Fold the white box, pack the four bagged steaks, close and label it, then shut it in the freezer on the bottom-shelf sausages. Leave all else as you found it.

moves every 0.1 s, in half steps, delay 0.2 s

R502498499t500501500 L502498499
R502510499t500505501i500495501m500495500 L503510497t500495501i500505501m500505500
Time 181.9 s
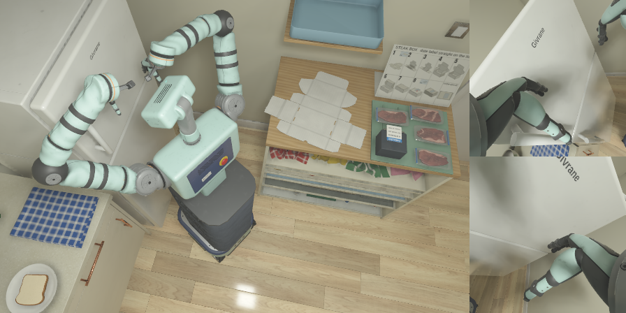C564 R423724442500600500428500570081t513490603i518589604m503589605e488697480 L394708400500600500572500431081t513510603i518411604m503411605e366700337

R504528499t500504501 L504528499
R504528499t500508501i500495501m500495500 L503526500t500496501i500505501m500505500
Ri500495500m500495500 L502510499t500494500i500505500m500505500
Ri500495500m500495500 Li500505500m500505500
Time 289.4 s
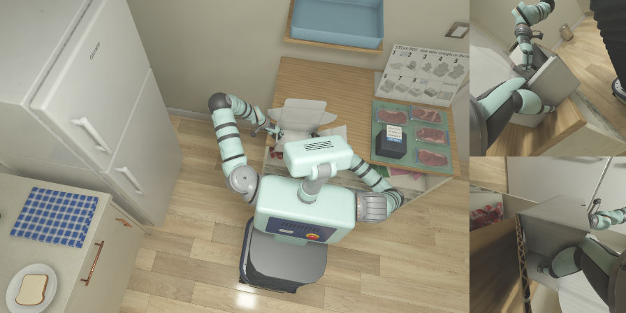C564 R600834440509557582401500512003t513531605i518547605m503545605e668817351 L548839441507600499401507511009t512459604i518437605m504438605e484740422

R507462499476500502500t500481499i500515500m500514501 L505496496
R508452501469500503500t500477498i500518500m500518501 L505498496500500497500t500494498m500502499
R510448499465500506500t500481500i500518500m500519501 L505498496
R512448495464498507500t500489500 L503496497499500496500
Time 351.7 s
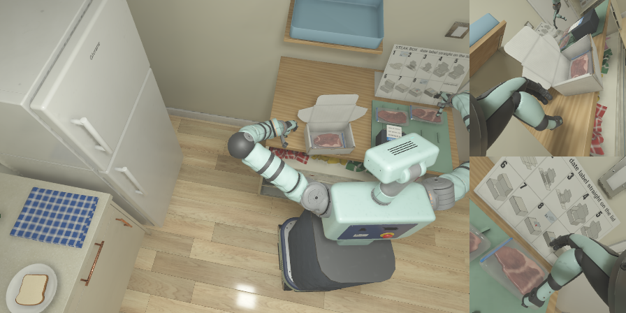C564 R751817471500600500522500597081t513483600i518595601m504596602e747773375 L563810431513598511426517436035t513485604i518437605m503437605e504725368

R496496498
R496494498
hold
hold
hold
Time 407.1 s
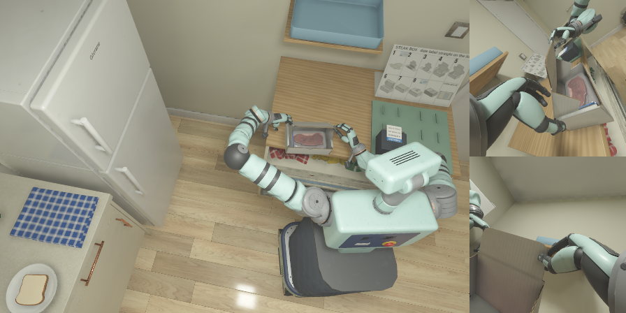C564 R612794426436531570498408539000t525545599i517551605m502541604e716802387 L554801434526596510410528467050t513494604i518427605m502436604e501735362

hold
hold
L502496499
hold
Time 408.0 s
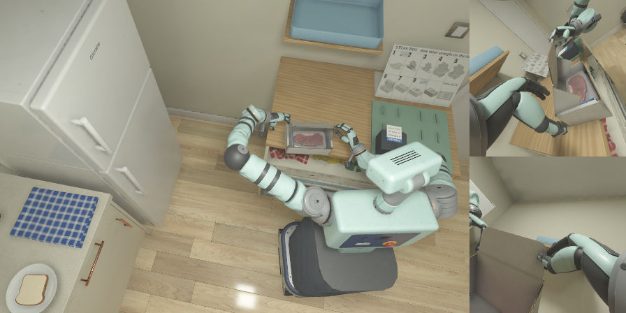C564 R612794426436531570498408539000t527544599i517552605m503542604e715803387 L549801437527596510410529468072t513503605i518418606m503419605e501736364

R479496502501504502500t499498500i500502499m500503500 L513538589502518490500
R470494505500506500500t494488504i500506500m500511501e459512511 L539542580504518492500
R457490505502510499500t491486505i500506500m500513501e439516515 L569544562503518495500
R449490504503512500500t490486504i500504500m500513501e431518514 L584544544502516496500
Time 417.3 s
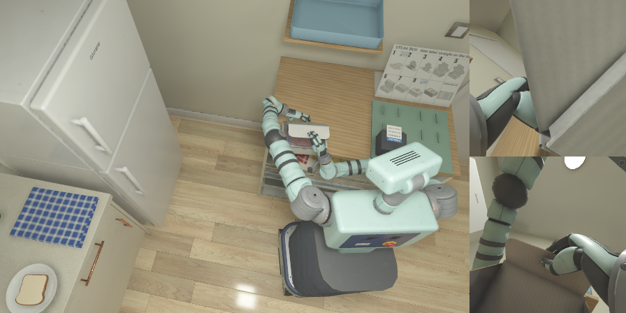C564 R584803422448490585499401487000t514544600i518554604m503554605e679813388 L582833458542591494410542512075t513502604i517415606m503414605e541774400

R507516523483500501500i500489497
R504512520483500501500t503518489i500491497m501483493 Li502499499
R503512516486500502500 Li502498499
R503510513t504519489i499492497m499483494
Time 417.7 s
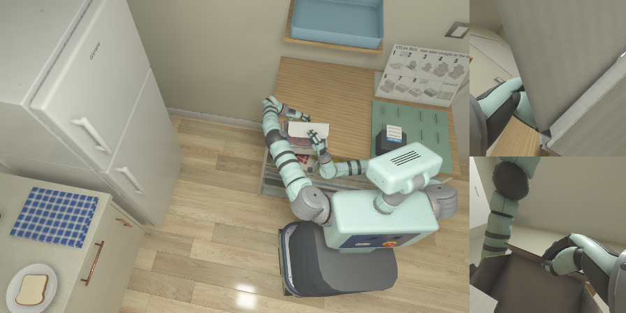C564 R584806426448498585500400498002t512541602i518552604m505558606e679814388 L582833458542591494410542512074t513502604i517416606m503414605e541775400

R502508512 Li502496499
hold
Ri499488496 Li503496499
hold
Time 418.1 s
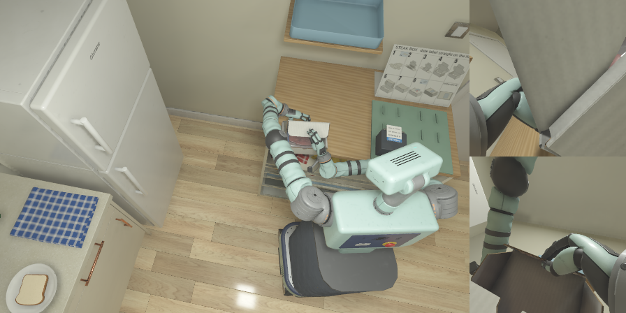C564 R584807427447498585501400499003t511542601i518553604m505560606e679814387 L581833458542591494410542511075t513502604i517415605m503414605e541775401

hold
Li503496499
hold
hold
Lt501500500
hold
Li503498500
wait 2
R501502502490502498500
R500496494489502499500 Li503500500
R500490487489500499500
R499486480487500500500 Li502501500
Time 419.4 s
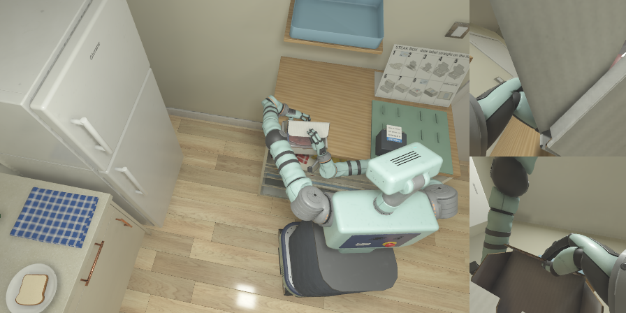C564 R584806426448500585501400500002t511542601i518553604m505560606e680814387 L582833458542591494410542511076t513502604i518412605m503414605e541775401

R499486477486500502500t505519489i499490496m499484495
R499486477486500502500
R500488482488500502500 Li501500500
R501492486490500501500m500489495 Lt500502500
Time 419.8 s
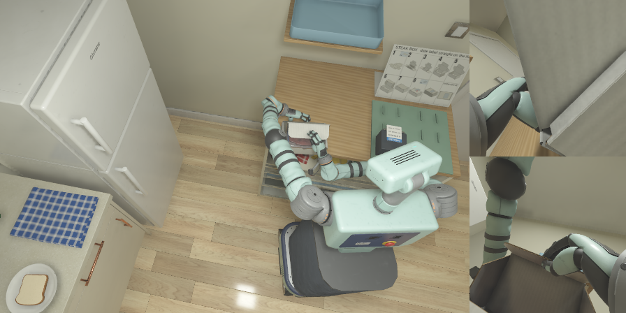C564 R584804422448507585501400508000t512541601i518551604m504555606e680816386 L582834459542590494410543511075t514502604i519414605m503414605e541774400

R501494492 Lt499504500
Lt499504500
Lt499503500i500501501
R502498496
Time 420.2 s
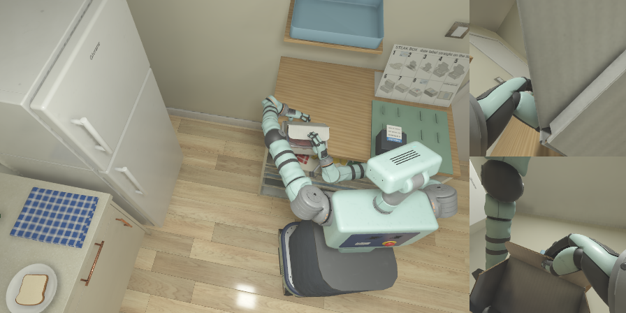C564 R583803420448511585501401514000t512542601i517552604m503554606e680817385 L582833459542590494410543512078t513505604i519414605m503414605e540774400

Rt504522486i500487494m501488495e498490510
Rt504524484i500485493m501487494e492462533 Li499501500
R502498499498500501500t504525483i500484493m501486494e484436553
Re474424556
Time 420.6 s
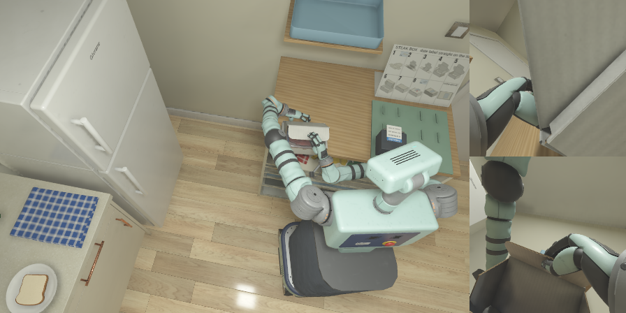C564 R583803420448511585501401514000t512542601i518552603m503554606e679813388 L582833459542590494410543512080t513507604i519415605m503414605e540774400

Re468420548
Re463422540 Li500499500
Rt504524485i498485494e459424532
R499496496t502512494i498493498m500494498e467446520
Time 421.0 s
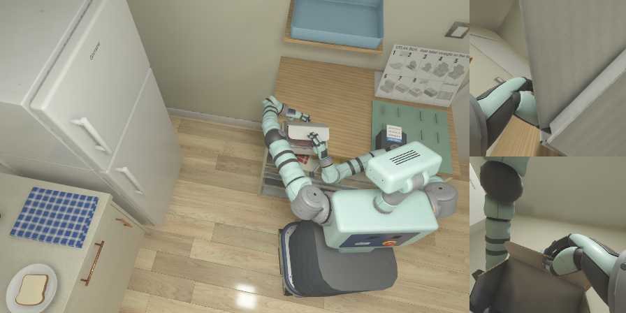C564 R583803420447511584502401514000t512542601i519552603m503554606e673796399 L582833459542591494410543512080t513507604i518415605m503414605e541774400

R499494493t500499500i499500500m500501500e485476507
R501492492494500500500i500501500e497494503
R500490487493500501500t500498500i501501500m500502500e500498500
R494488468488502502500t500499500i501502500m500502500e495508497
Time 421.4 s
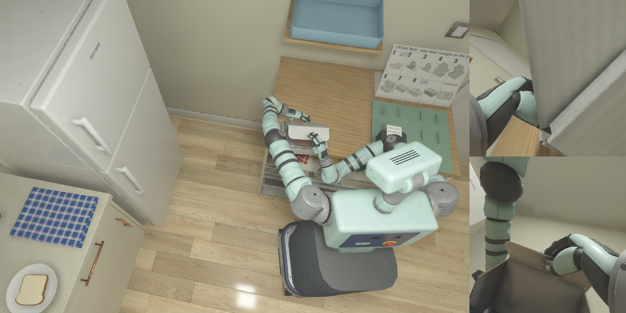C564 R583803419448511584502401514000t511541602i518553604m503555606e669789402 L582834459542591494410543512080t513507604i518414605m503414605e540774400

R487486445480502501500t500497500i501503500m500503500
R485482442474506501500t500483502i500512501m500508499
R486472462470512499500t501476502i499517501m500511499
R489468478469516497500t501472502i499521501m500516499
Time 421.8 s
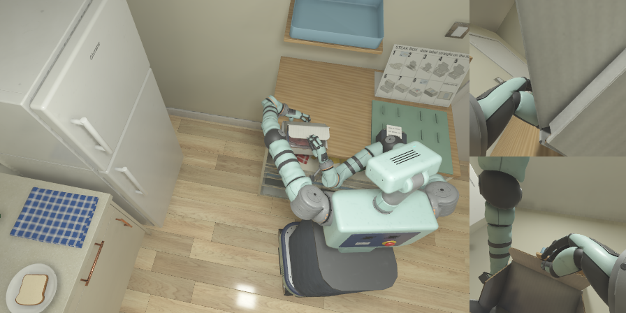C564 R581801411449522583503404527006t511539602i520556604m503558606e666793399 L582834459542590494410543512080t513507604i518414605m503414605e540774400

R491466487471518496500t501474502i499521501m500517500e471524478
R492466491471518493500t501476501i499518500m500518500e468520477
R492468494472516492500m500514500e463516479
R494474502474512488500t500489499i499505498m500507499e469498492
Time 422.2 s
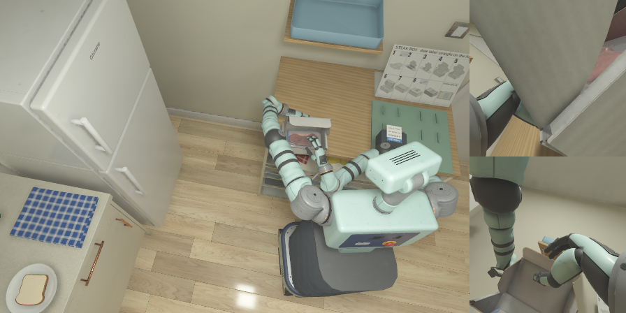C564 R579795407460543581504413548058t512508605i519581606m503576606e660800394 L581833459542590494410543512080t513507604i518414605m503414605e541774400

R497480515475506479500i500502499e481472508
R498482523475502474500i500501500e487456519
R499482524477502473500t500498500i500501500e488450520
R498484523477502473500i500500499e488448520
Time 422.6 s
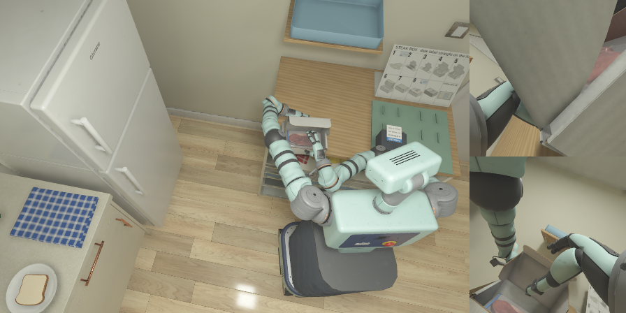C564 R577791409473563573498424565079t512494604i518586605m503585605e655795394 L581833459542591494410543512080t513507604i518414605m503414605e541774400

R498484523475502474500e488442520
R497484524475502474500e490440519
R497484524475502474500e489440515
R498486520478502477500e492440512
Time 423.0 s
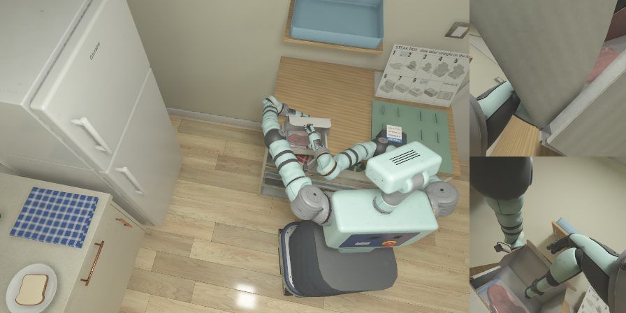C564 R577789414490580560484439578079t512493604i518583606m503585605e652784398 L582834459542590494410543512080t513507604i518414605m503414605e540774400

R502488514483500480500e496442511
R501490507490500488500e499458508
hold
hold
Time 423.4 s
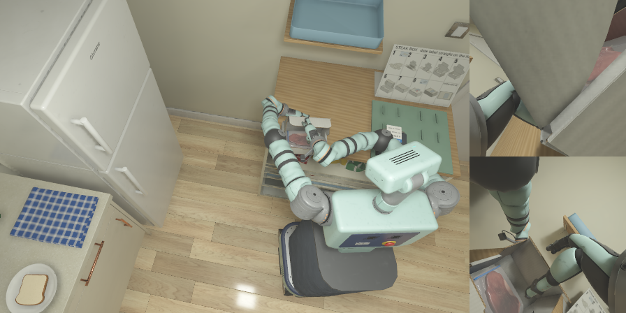C564 R576787419505588547476455586078t512493604i518582606m503585605e650772400 L581834459542590494410543512080t513507604i518414605m503414605e540774400

hold
hold
R503498497
R503494500497500500500
R502480512488498502500e508470506
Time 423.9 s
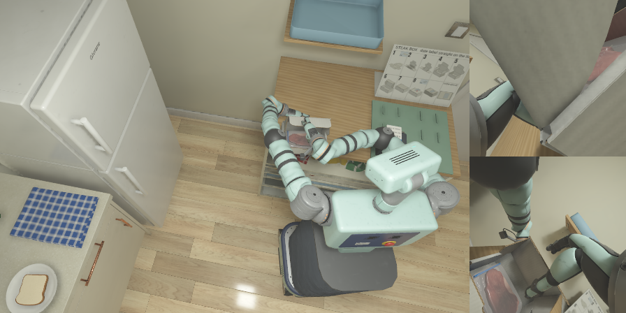C564 R576787419506588547476456586078t512493604i518582606m503585605e650772400 L582834459542590494410543512080t513507604i518414605m503414605e540774400

R499466524480498504500e515444511
R501460541474500504500e518434511
R501464557470500505500e514454507
R501484575470498505500e508486504
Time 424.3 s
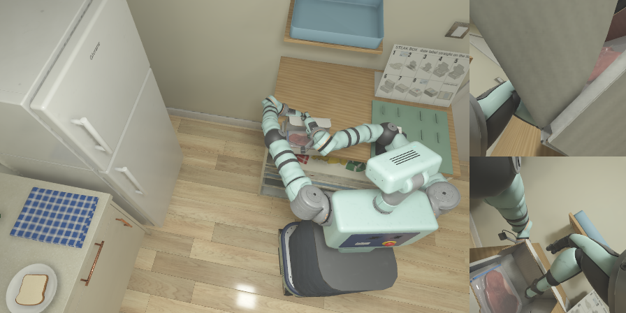C564 R576782424504594534476468592078t512493604i517582606m503585605e652762402 L581834458542591494410543512080t513507604i518414605m503414605e540774400

R503508578475498505500
R503530544483500504500
R503544503491500502500
R499548474496500501500
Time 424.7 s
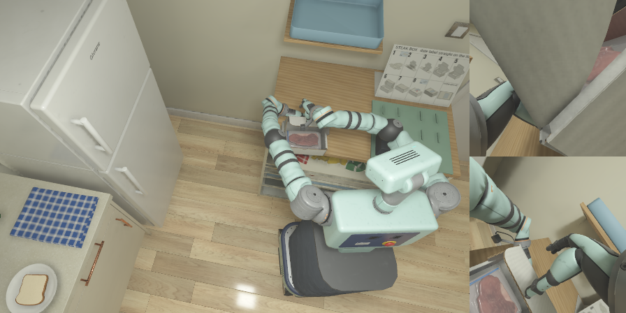C564 R575783438502599515476486596078t512493604i517582606m503585605e653761402 L582834459542591494410542512080t513507604i518414605m503414605e540774400

R497546463496500501500
R497548463496500501500
R500548469496500501500
R500542479
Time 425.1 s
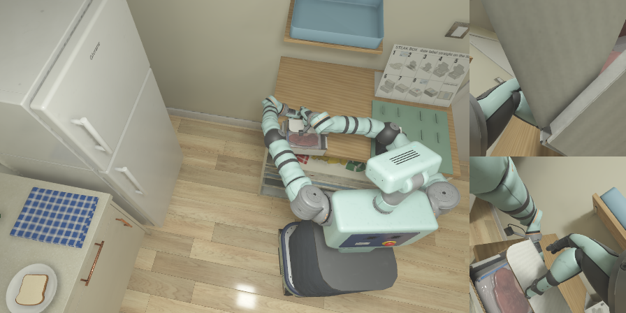C564 R575795432501599511476489596078t512493604i517582606m503585605e653768402 L582833458542590495410543512080t513507604i518414605m503414605e540774400

R501534489
R502528496503500500500t501501500
R504524502506500500500
R504520507
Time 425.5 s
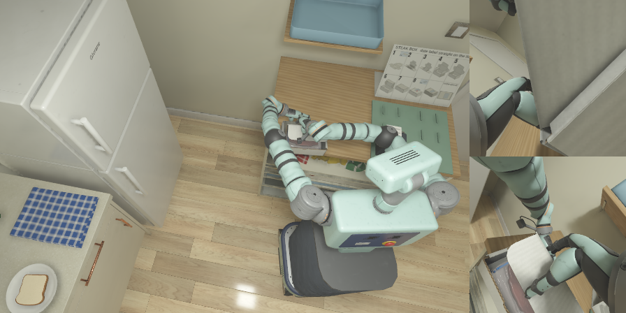C564 R574803429501599511476490597079t512493604i517582606m503585605e654773402 L582834459542591494410543512080t513507604i518414605m503414605e540774400

R503520513
R504522517499500498500t501502501i500504499
R504524517497500500500i500504498
R504522515t500504501i501504498
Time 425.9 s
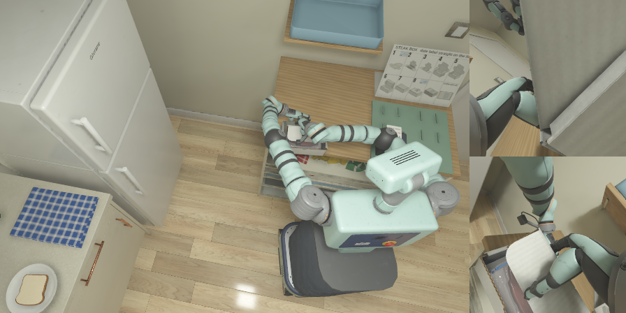C564 R575808432502599512476489596081t513490603i517583606m503585605e654776401 L582833458542591494410543512080t513507604i518414605m503414605e540774400

R506516510498500501500t500505501i500502499
R504506505t500507502i500499501m500496501
R503500500i500498501
Rt499508502i500495501m500494501
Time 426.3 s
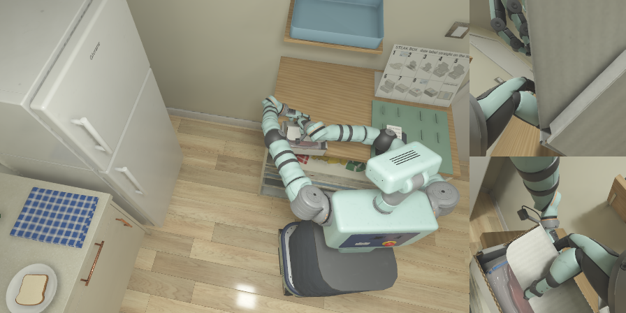C564 R575812435501600510476491597081t513491604i517584606m503585605e655777401 L582834458542591494410543512080t513507604i518414605m503414605e540774400

hold
Rt499505501i500497500
Rt500503501
Ri500499500
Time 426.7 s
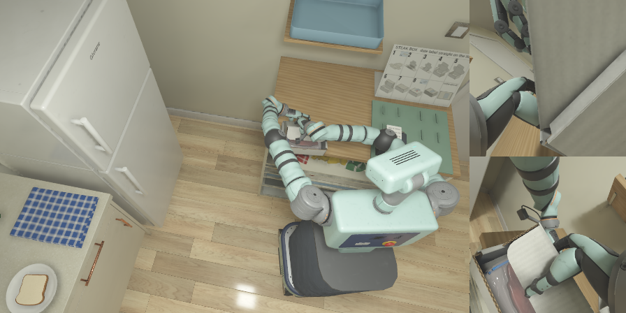C564 R575812435501599510476490597075t513493604i517582606m503580606e655777401 L582834459542590494410543512080t513507604i518414605m503414605e540774400

R503500497t500502501i500501500m500501500
R502504496t500502500
R502510496t500501500
R502514496497500500500
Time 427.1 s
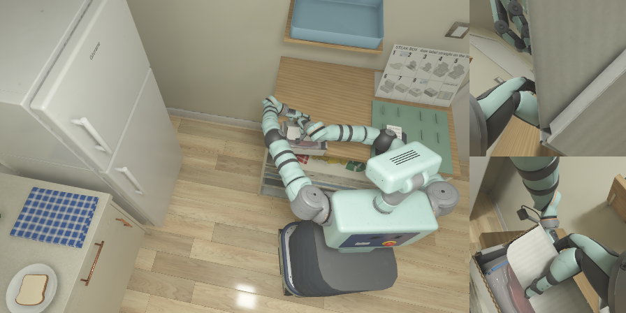C564 R575812435501599510476490597077t513492604i517584606m503580606e655778401 L582833458542591494410543512080t513507604i518414605m503414605e540774400

R502516496496500501500
R500516494496498501500t499502501
R502516493i501498500m501499500
R502514493
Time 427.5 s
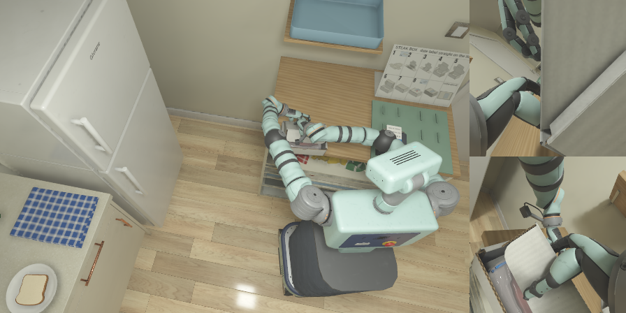C564 R575815434500600509476492597081t514490603i517586605m503582605e655779401 L582833458542591494410543512080t513507604i518414605m503414605e541774400

R500510494499500498500
R500510494t498508502i500498500m500498500
R502508493493500501500t498511503i500496501m500497500
R500504494481500503500t499511503
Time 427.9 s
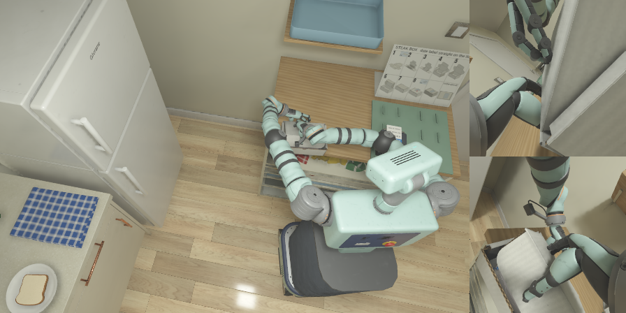C564 R575818433501600509476491597081t514489603i517584606m503582605e655781400 L582833458542591494410543512080t513507604i518415605m503414605e541774400

R500502494471500503500
R500504494469498503500
R502506496470498502500
R502508496473498502500
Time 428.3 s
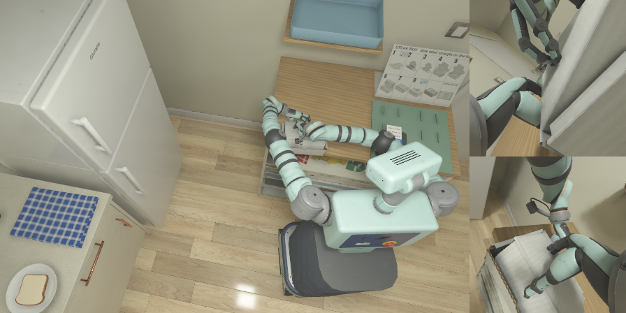C564 R574818432499600493476507597076t514494605i517582606m502583605e654781400 L582834458542591494410543512080t513507604i518414605m503414605e541774400

R500506494479500502500t499501500i501501499m501501500
R502502493486500502500t500495499i501507498m501504501
R501494492m501504501
R501480489503500500500t500495499i500507498m501504501
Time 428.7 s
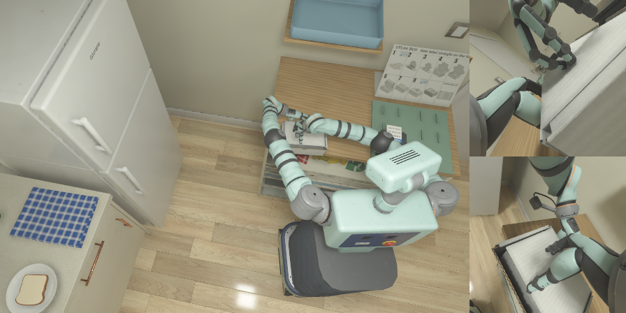C564 R574820432498598478476521595071t513498606i518579607m503584604e653781400 L582834459542590494410543512080t513507604i518414605m503414605e540774400

R507466481512500498500m501502500
R524456464520500499500m500500499
R540456451524500498500m500499500e541484518
R542464451523500496500
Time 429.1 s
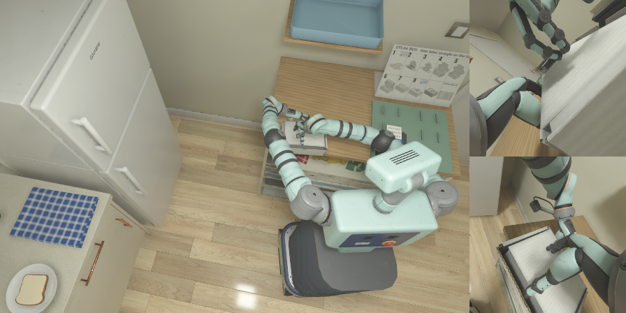C564 R576814428498599486476513596079t513493604i518582606m504587605e657779401 L581834459542590494410543512080t513507604i518414605m503414605e540774400

R534474463519500497500
R517486480509500498500
hold
hold
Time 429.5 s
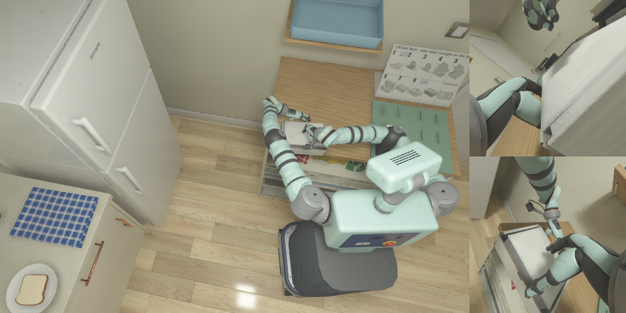C564 R583809421499600500476500597079t513493604i517582606m504586605e663776404 L582833458542591495410543512080t513507604i518414605m503414605e540774400

hold
R528490502497502500500t500505500i500501499m500496500 L502496490500504500500
R555482509492506499500t500510500i500495499m500490500 L501494486500506500500
R580476514487510500500t500512500i500494499m500489500 L501492489
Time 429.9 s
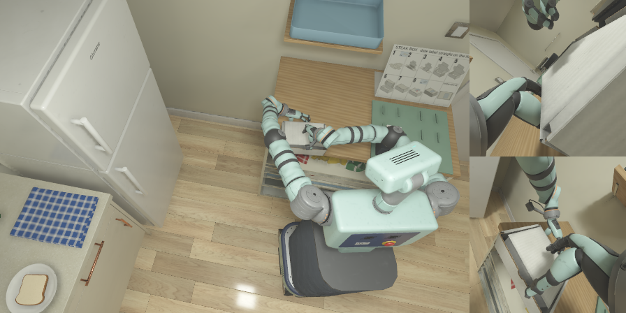C564 R585808421500600499477501597077t513494605i517582606m504585605e665776404 L581834458542590494411543513080t513507604i518415605m503414605e541774400

R596474518484512500500t500510500m500488500 L498484494500500503500
R601472520482514500500t500511500i500493499m500488500 L493458501501494504500
R599472521482514500500t500512500i500490500m500488500e581488500 L488432505502488506500
R602480524480512498500t500511500i500489500m500488500 L482414500501486507500
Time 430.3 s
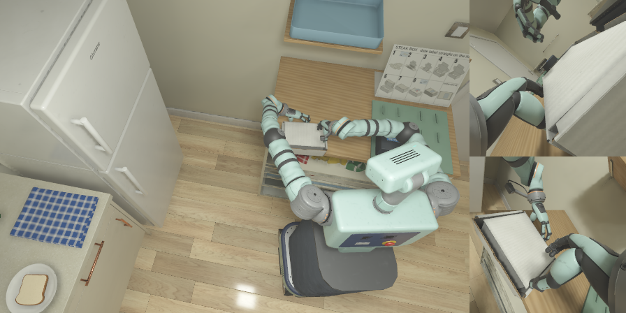C564 R604803426499599488485512598054t513507605i517575606m504572606e682772407 L580830458541591494410541512080t513507604i518415605m503414605e537770400

R604490527477512498500t500508500i500489500m500495500 L471410491501486507500
R605496529477514498500t500503500i500495500m500495500 L455430475501480507500
R604498530477512498500t500500499i500497500m500499500e570502480 L439454460498472507500
R601498530475512498500t500506499i500496499m500496499e558504479 L426468450498466507500
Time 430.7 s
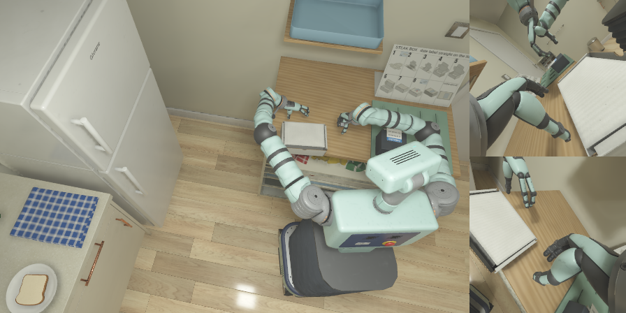C564 R627801432497596472495528596032t513517605i517562606m504562606e700770405 L573813457536593500407536500080t513507604i518415605m503414605e524752393

R603500528475512498500t500501500i500497500m500499500e551500480 L421476447499466508500
R603500528477512498500t500505499i500496499m500498499 L415484446498468507500
R601500530477512498500t500499500i501500500m500501500 L416492448496472508500
R602500531476512497500 L421496454496474508500
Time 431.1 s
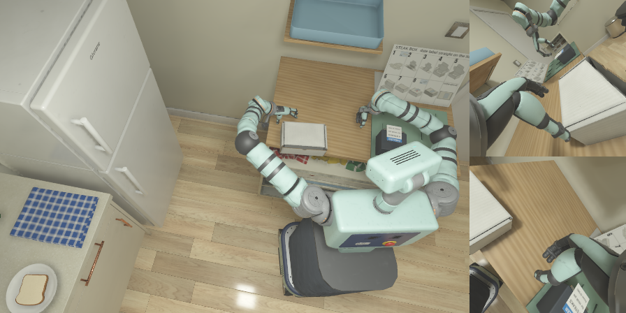C564 R649801438494589455504545589027t513520604i517559605m504559605e713770400 L556808446529595508408530476080t513507604i518415605m503414605e506741375

R605504529476510497500e524496488 L432498460497478505500
R603514525477510501500i500501500 L460498474497488503500e488490473
R602524524476510502500 L487498490e500492494
R603530523474510504500 L499496498
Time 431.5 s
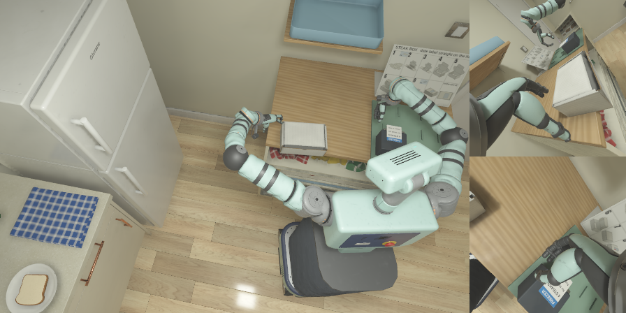C564 R671803445490579440511561579028t513520604i518560605m504560605e720769396 L541808437524596511412526461080t513507604i518415605m503414605e499738362

R599534521477510504500
R582526517481508503500
R560518509486506502500
R531508503492502499500
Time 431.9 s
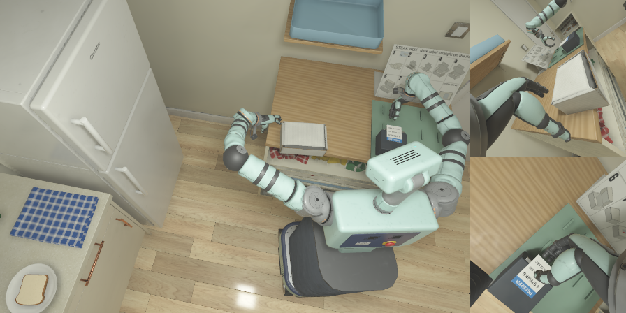C564 R692809450483566427514575565028t513519604i518560605m504560605e720770396 L541808437524597510412526461080t513507604i518415605m503414605e499738362

hold
hold
hold
R500498497
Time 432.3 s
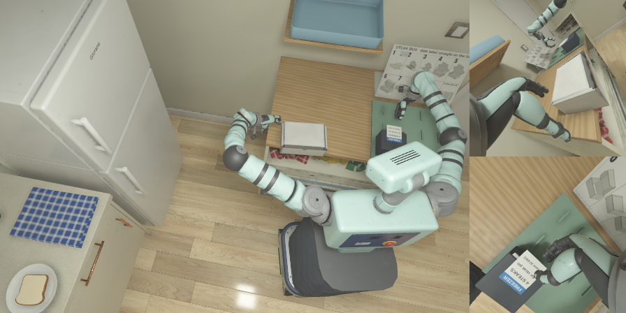C564 R696810451482563425515577562028t513519604i518560605m504560605e719770397 L541808437524597510412526461080t513507604i518415605m503414605e499738362

hold
hold
L502498499
hold
L502496499
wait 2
R500526497491500502500
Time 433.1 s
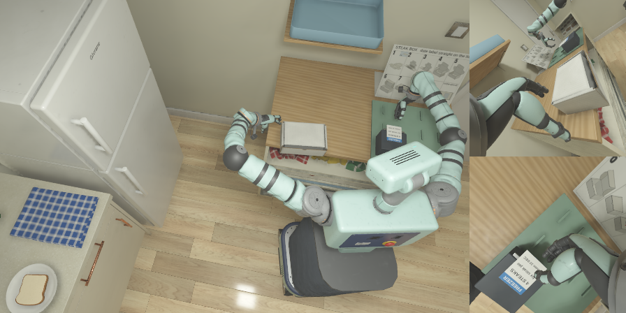C564 R696810451482564425515577562028t513519604i518560605m504560605e719770397 L541808438524597510412526461080t513507604i518415605m503414605e500738362

R500552497483500504500
R498550488481498506500
R495538475481498506500
R495522470484500503500
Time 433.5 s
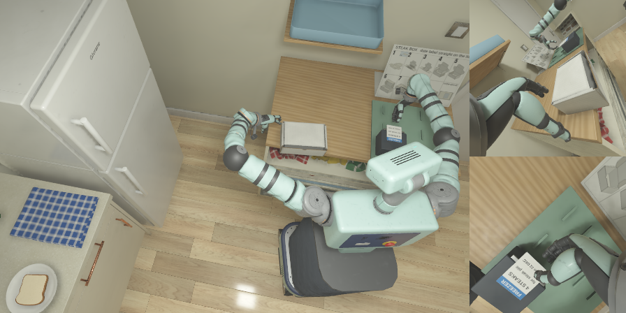C564 R696819450481555419512584553028t513519604i518560605m504560605e713774400 L541808438524597510412526461080t513507604i518415605m503414605e500738362

R497508471488500502500
R497500481
hold
hold
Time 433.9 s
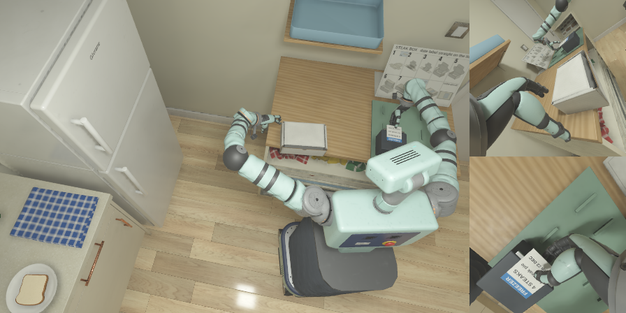C564 R695822445480547414511588546028t513519604i518560605m504560605e713776399 L541808437524597510412526461080t513507604i518415605m503414605e500738362

hold
hold
R502496496t500502500i500498500m500498500
Rt500504500i500496500m500496500
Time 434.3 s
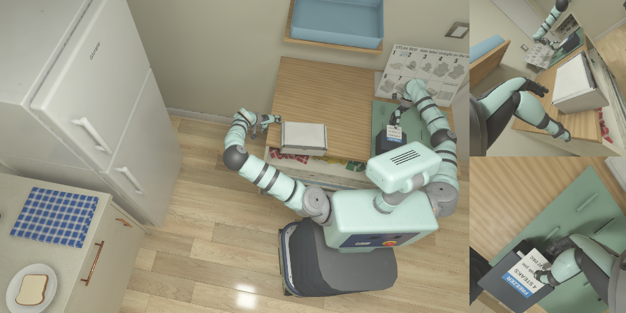C564 R695822445480547414511588546028t513519604i518560605m504560605e713776399 L541808438524597510412526461080t513507604i518415605m503414605e500738362

Rm500495500
Rt500503500i500496500m500495500
Rt500503500i500496500m500495500
Rt500503500i500496500m500495500
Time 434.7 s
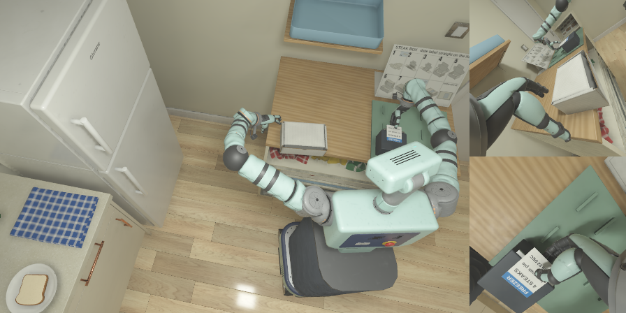C564 R695822445480547414510588546020t513523604i518556605m504555605e713776399 L541808437524597510412526461080t513507604i518415605m503414605e500738362

Ri500496500m500495500
Rt500503500i500496500m500495500
Rt500503500i500496500m500495500
Rt500503500i500496500m500495500
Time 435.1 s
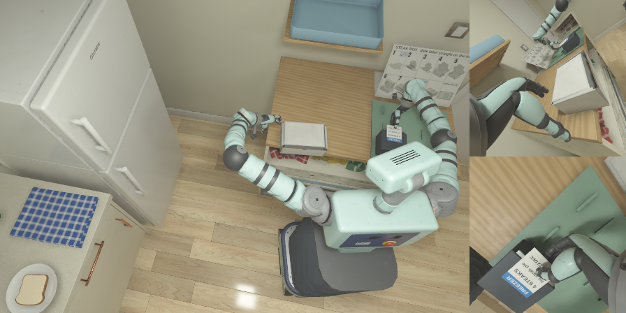C564 R695822445480547414510588546012t513526604i518551605m504549605e713776399 L541808438524597510412526461080t513507604i518415605m503414605e500738362

Rt500503500i500496500m500495500
Rt500504500i500496500m500495500
Ri500495500
Rt499504500i500495500
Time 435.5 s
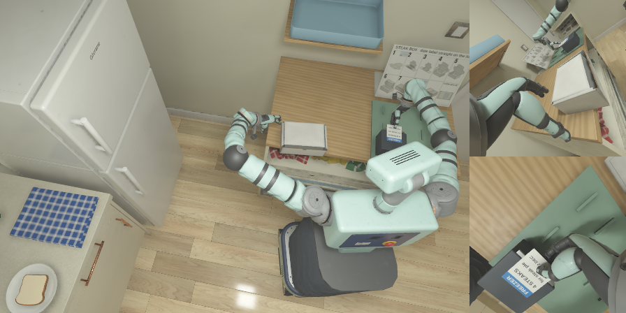C564 R695822445480547414510588546004t513529604i518547605m504544605e713776399 L541808438524597510412526461080t513507604i518415605m503414605e500738362

Rt499502500
Rt501512496i499493497m500495498
Rt503524488i498486492m500491495
Rt505533480i498480487m501488492
